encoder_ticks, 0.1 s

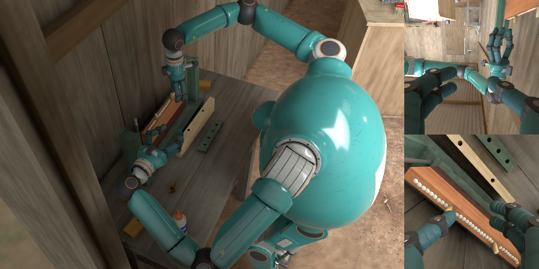R joints 105 42 -78 84 -81 89 108, 511 -62 228, 1 -1 -100, -73 69 -1, 43, tips 0 -29 146, 12 31 147, -12 31 147. L joints 27 48 0 104 134 -73 -157, 411 163 289, -2 -100 -2, 100 -2 2, 38, tips 0 29 146, 12 -27 147, -12 -27 147. Torso joints 469. Base. Camera -11 824 1162, 28 -60 -75, -91 -42 0
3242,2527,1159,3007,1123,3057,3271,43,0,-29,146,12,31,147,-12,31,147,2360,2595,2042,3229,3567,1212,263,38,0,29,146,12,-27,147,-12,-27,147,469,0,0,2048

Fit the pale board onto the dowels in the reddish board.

3225,2579,1169,3123,1127,3052,3237,37,0,-27,145,12,28,147,-12,28,146,2359,2593,2039,3224,3566,1210,261,38,0,29,146,12,-28,147,-12,-28,147,470,0,0,2048
